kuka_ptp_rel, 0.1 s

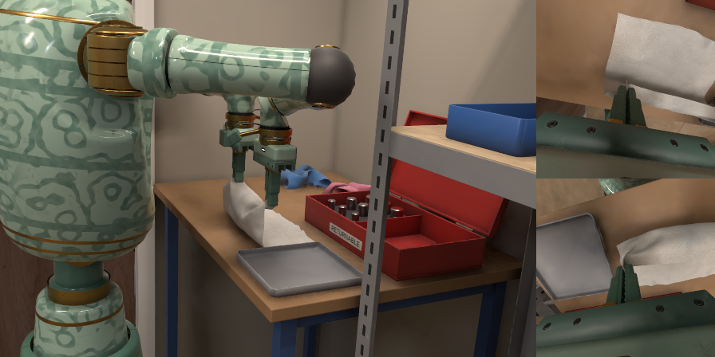R joints 95 34 -105 119 -125 93 -122, 377 -117 104, -1 -1 -100, 0 100 -1, 2. L joints 81 28 -88 116 -140 111 51, 377 80 103, 0 1 -100, 0 -100 -1, 3. Torso joints 370. Base. Camera -108 -1176 449, 40 88 -25, 92 -40 5

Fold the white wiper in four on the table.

R: PTP_REL {A1 -0.34, A2 -0.27, A3 -0.02, A4 -1.89, A5 0.29, A6 -0.74, A7 -1.20}
R: GRIP(0.0)
L: PTP_REL {A1 -0.09, A2 -0.32, A3 -0.11, A4 -2.02, A5 0.22, A6 -0.72, A7 -1.26}
L: GRIP(5.8)
